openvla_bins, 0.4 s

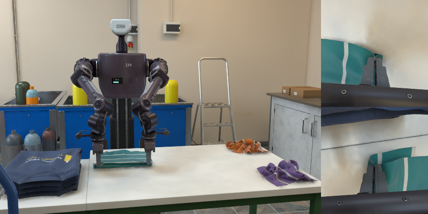R -294 270 1615, -3 96 29, -15 -29 94, 2. L -58 265 1651, -2 96 29, 15 29 -94, 2. Base. Camera 1349, 0 -99 -16

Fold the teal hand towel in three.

128 128 128 123 128 127 28 128 128 128 123 128 128 29 128 128 128
